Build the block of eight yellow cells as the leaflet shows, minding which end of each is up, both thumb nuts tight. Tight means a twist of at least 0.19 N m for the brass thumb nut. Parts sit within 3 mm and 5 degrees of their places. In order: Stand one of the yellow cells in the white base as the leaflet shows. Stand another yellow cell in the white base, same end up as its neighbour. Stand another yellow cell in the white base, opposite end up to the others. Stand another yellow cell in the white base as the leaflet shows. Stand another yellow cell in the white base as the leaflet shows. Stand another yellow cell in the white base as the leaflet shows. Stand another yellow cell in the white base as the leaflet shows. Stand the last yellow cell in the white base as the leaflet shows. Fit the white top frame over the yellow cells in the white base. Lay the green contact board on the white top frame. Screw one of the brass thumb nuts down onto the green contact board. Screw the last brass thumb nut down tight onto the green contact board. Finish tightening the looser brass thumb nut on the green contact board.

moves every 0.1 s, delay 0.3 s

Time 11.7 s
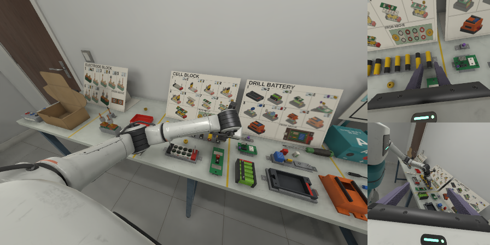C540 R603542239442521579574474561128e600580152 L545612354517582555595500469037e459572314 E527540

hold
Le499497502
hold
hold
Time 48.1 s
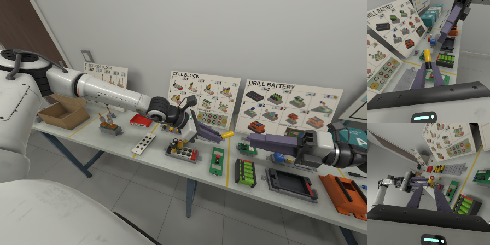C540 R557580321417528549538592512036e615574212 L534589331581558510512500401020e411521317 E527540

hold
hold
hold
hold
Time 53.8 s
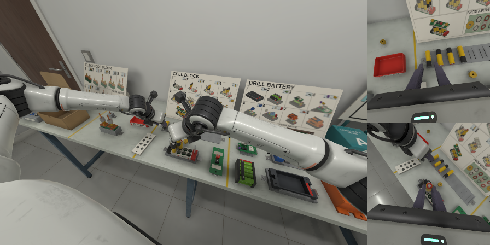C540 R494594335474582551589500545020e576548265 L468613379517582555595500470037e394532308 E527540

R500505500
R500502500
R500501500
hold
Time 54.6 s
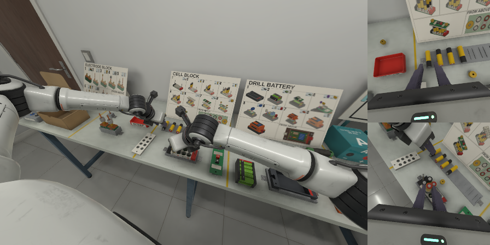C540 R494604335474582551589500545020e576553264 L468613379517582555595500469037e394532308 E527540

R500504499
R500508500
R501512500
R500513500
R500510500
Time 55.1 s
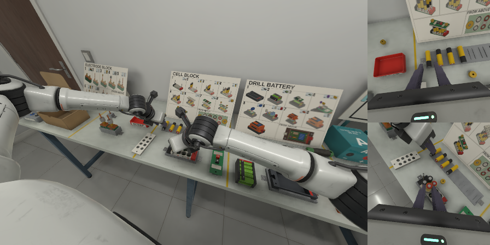C540 R494606335474582551589500545020e576554263 L468613379517582555595500469037e394532308 E527540

R500506500
hold
hold
R500500500
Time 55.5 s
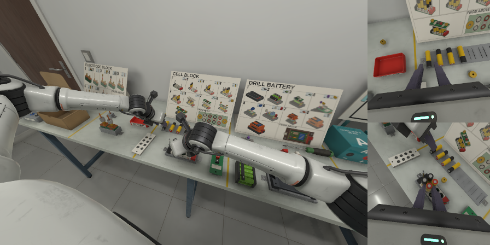C540 R494611335474582551589500545020e576556263 L468613379517582555595500469037e394532308 E527540

hold
R500500500500500500510
R500500500500500500505
hold
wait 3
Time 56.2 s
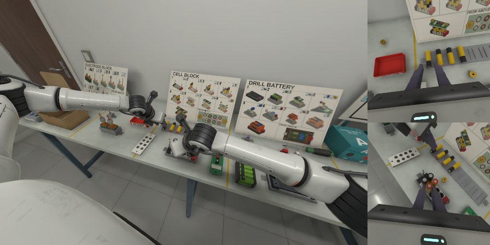C540 R494611335474582551589500545026e576557263 L468613379517582555595500469037e394532308 E527540

hold
hold
R501492498
R502482496
R504471494
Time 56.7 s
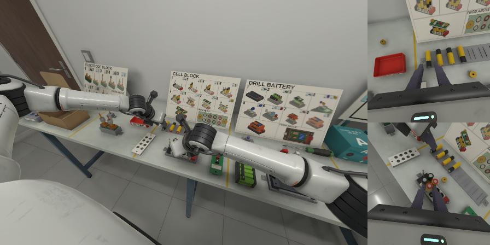C540 R494611335474582551589500545025e576557263 L468613379517582555595500469037e394532308 E527540

R506466492500501500500
R511473491
R520483491499502500503
R534490489499503500500
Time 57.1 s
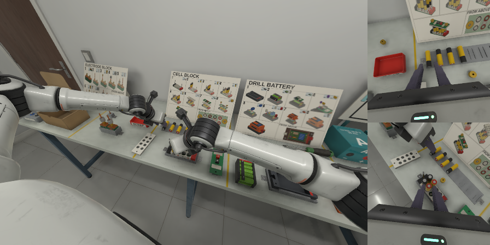C540 R495604334474582551589500545025e578553263 L468613379517582555595500469037e394532308 E527540

R545492486500504500504
R554492483500504500500
R558491482500504500500
R559491482500504500500e544493462
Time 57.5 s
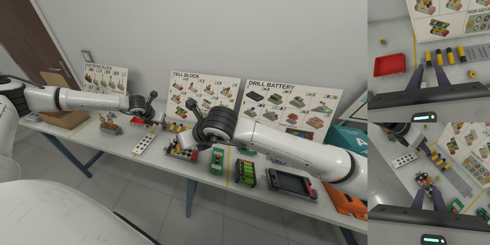C540 R504595329476582552590500543027e586549260 L468613379517582555595500469037e394532308 E527540

R559491482499505500504
R559491482499505500500
R559492482499504500500
R559492482499504500500
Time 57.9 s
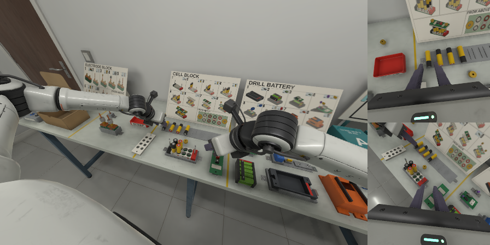C540 R528591321479581554593500537029e606547245 L468613379518582555595500469037e394532308 E527540

R558491482500504499503
R555492482500504499500
R550493484499504500500
R538494488499504500500e508493470
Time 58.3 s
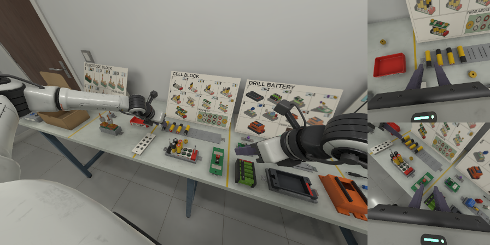C540 R554587313482582555595501530033e620545225 L468613379518582555595500469037e394532308 E527540

R525497493500504500500e504494481
R512499497500504500500
R504500499
hold
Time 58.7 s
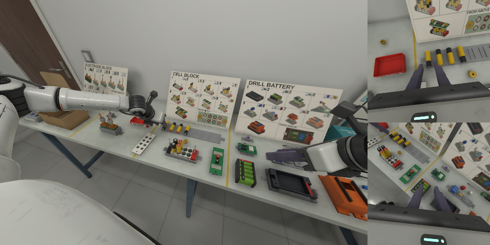C540 R575584306485582555597500525036e626543207 L468613379517582555595500469037e394532308 E527540

R500500501500501499500
hold
hold
hold
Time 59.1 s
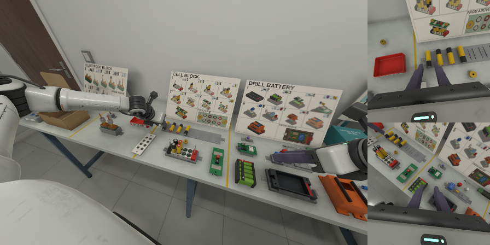C540 R579584305487582556598500522036e626543205 L468613379517582555595500470037e395532308 E527540

L500502501
L501506502
L501511504
L502514506
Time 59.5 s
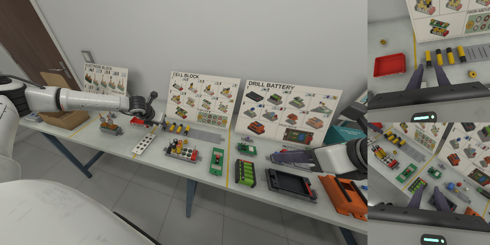C540 R579584305488582556598500521036e626543205 L468613379517582555595500469037e395532308 E527540

L502517507
L502516507
L501512505
L501507503
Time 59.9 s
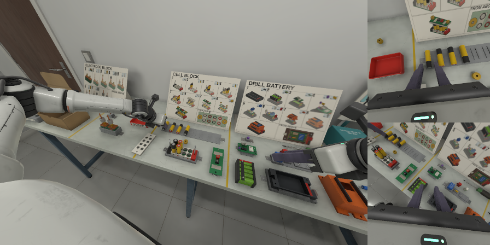C540 R579584305488582556598500521036e626543206 L469619382517582555595500469037e398534311 E527540

hold
hold
L500500500500500500463
hold
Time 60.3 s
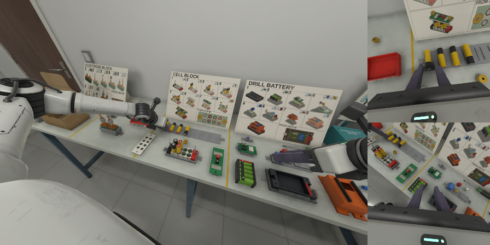C540 R579584306488582556598500521036e626543206 L469623383517582555595500469037e399535312 E527540

L500500500
hold
hold
hold
hold
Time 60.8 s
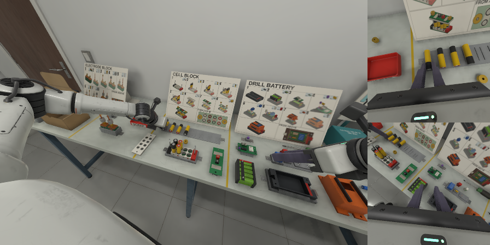C540 R579584305488582556598500521036e626543205 L469623383517582555595500469020e399535312 E527540

hold
L500493500
L500484500
L500470500501502502500
L500460500503505505500
L500458499505508510500
L502463497506511515500e502486500
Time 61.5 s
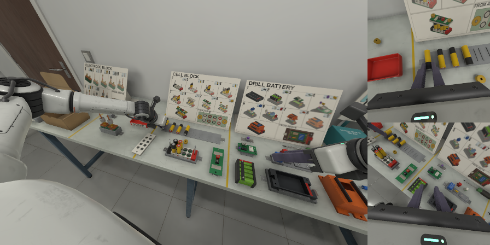C540 R579584305488582556598500521036e626543205 L469618383517582555595501469020e398533311 E527540

L508474491508515521500e511485506
L513484485508518526500e522484512
L518490478507518528500e531482516
L523491473505518529500
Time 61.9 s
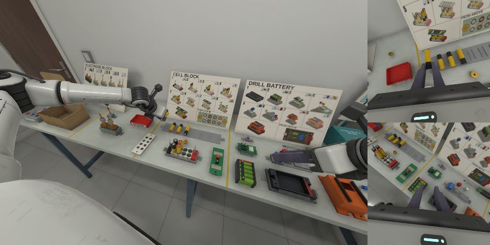C540 R579584305488582556598500521036e626543206 L470601382511580559588520457020e398527311 E527540

L524491471503517530500
L524491470501517531500
L524491470499516532500
L524491470497515532500
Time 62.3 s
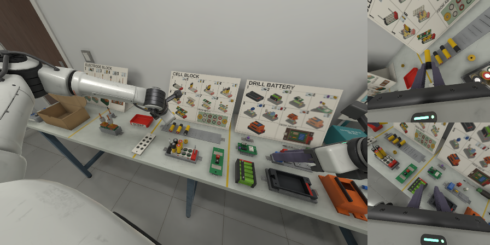C540 R579583306488582556598500521036e626543206 L477597374497576565561553441020e409521316 E527540

L524491470494515532500e565482500
L524491469491514533500
L523491469489513533500
L523492469487513532500
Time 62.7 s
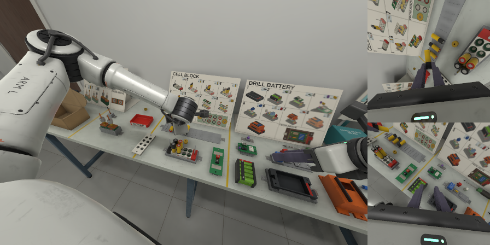C540 R579583305489582556598500521036e626543206 L489592359476569568507571430020e442511321 E527540

L519493473484513532500
L515494478482512531500
L508496486482510527500e535498484
L502498493484508522500e525498487
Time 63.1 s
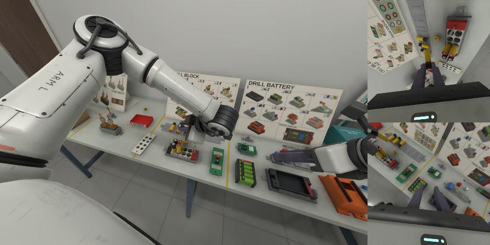C540 R579583305489582556598500521036e626543206 L499589345455564563460549422020e467509316 E527540

L500500498488506515500e514503494
L499505499491504510500
L499513500495502505500
L499522500499501502500
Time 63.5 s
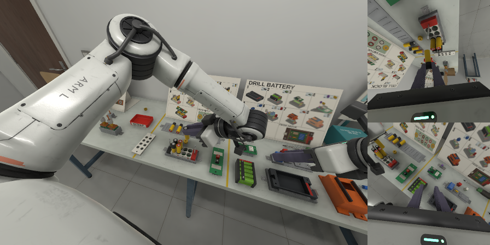C540 R579583306488582556598500521036e626543206 L502587340441559555439513422020e477509312 E527540

L500529501
L501531500
L500524500
L500514500
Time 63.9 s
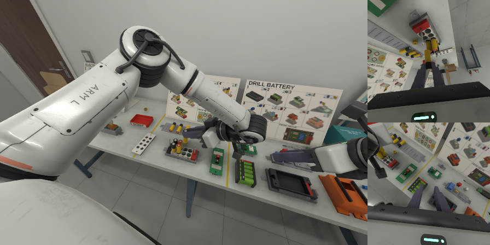C540 R579583306488582556598500521036e626543206 L501592340437557553436500423020e480514312 E527540

L500507500
hold
hold
hold
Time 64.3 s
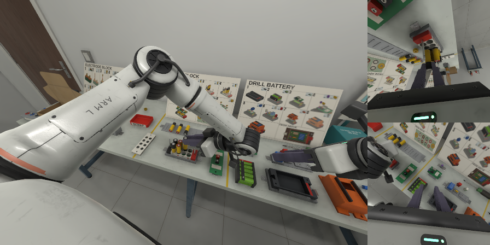C540 R579583305488582556598500521036e626543206 L501603340437557553436500423020e483521312 E527540

hold
L500500500
L500501500
L500504500
L500508500
L500511500
L500512500
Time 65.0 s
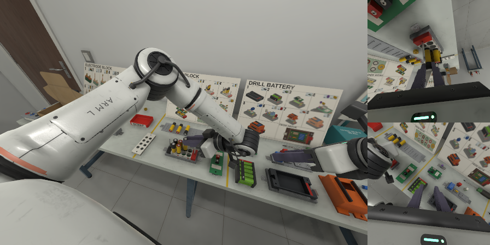C540 R579583305488582556598500521036e626543206 L501604340437557553436500424020e483521312 E527540

L500510500
L500506500
L500503500
hold
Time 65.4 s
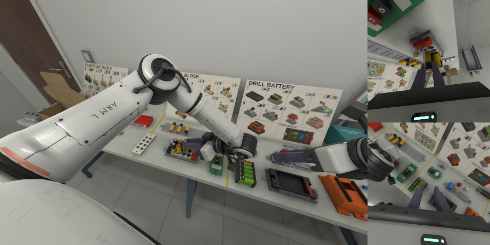C540 R579583305488582556598500521036e626543206 L501608340437557553436500424020e484524312 E527540

hold
L500500499500500500510
L500500499500500500505
hold
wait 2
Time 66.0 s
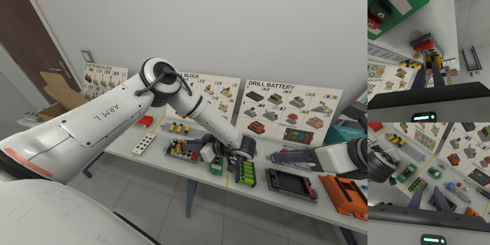C540 R579583305488582556598500521036e626543206 L501610340437557553436501424020e485525312 E527540

hold
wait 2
R502500500 L501494499
R505500500 L503486498
R515500501 L505475496
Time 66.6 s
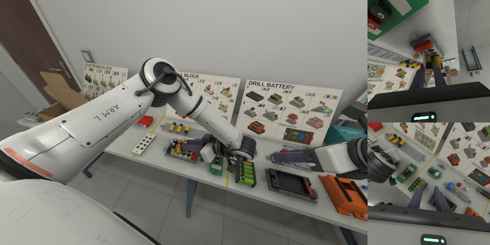C540 R579583305488582556598500521036e626543206 L501610340437557553436500424025e485525312 E527540

R526500503 L506468496500499499500
R538499505 L506472497503498496500
R545500506 L504481500508497492500
R541500505 L501491506513495485500
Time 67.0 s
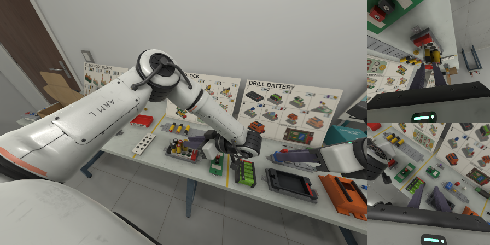C540 R585583306488582556598500521036e627543203 L503600338438558553436501423025e484519311 E527540

R532500504 L499497512516493478503
R519500502 L497499519517490473500
R508500501 L496498523517488470505
L496498525516487468500
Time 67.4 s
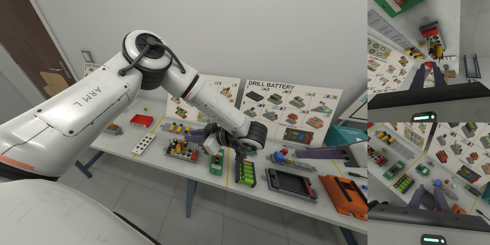C540 R602583308488582556598500521036e627543199 L504595341447561559445528422025e478513313 E527540

L496498525514487467500
R500500500 L496498525511486467500
L496498524509486466504
L496499524506485466500e456501506
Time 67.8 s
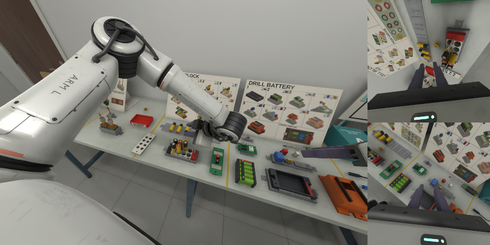C540 R604583308488582556598500521036e627543198 L503594350463566565477561425030e467509316 E527540

L495498524504484467500
L496498523501483468500
L497499520499483469500
L498504515497483469500
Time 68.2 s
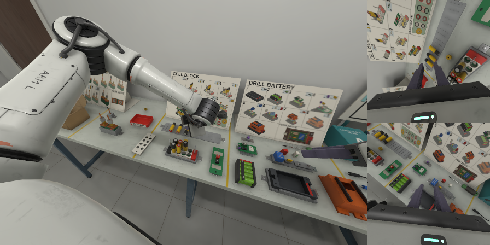C540 R604583308488582556598500521036e627543198 L501593361484572567528569433034e448509320 E527540

L499512510495482470503
L501522505494481472500
L502531500492482474500e481522500
L502534498492485479500
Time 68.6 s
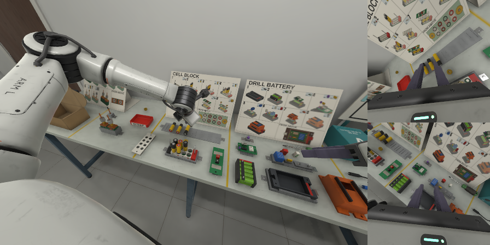C540 R604583308488582556598500521036e627543198 L500594368502577563572543445034e430514321 E527540

L501532499493488484500
L501524499496492490500
L501515499498496495500
hold
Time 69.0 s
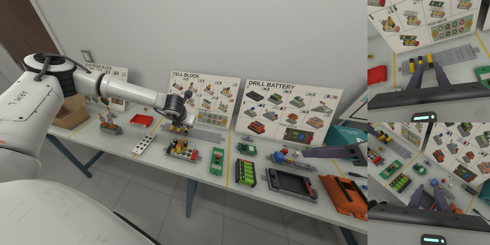C540 R604583308488582556598500521036e627543198 L500607369515581556593508464037e421524321 E527540

L500502500
hold
hold
L500502501
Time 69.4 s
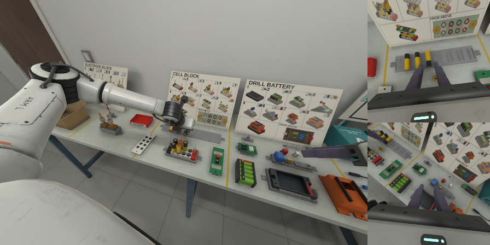C540 R604583308488582556598500521036e627543198 L501613368518582555595500469037e420529321 E527540

L501505503
L501510505
L502515506
L503517507
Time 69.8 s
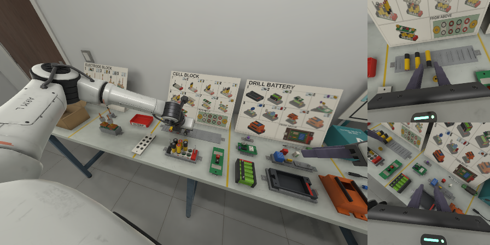C540 R604583308488582556598500521036e627543198 L501613369518582555595500469037e420529322 E527540

L502516507
L501511505
L501507502e504501501
L501503501
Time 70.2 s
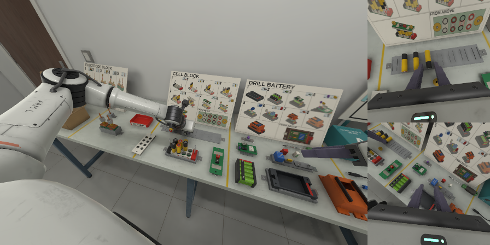C540 R604583308488582556598500521036e627543198 L502620372518582555595500469037e423533323 E527540

hold
hold
L500500500500500500463
hold
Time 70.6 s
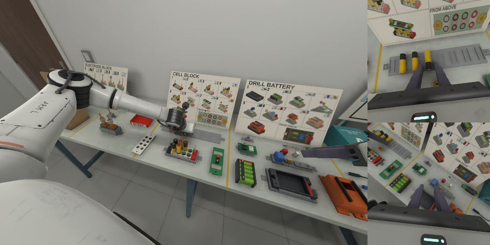C540 R604583308488582556598500521036e627543198 L502623373518582555595500469037e424534323 E527540

hold
hold
hold
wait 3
L500493500
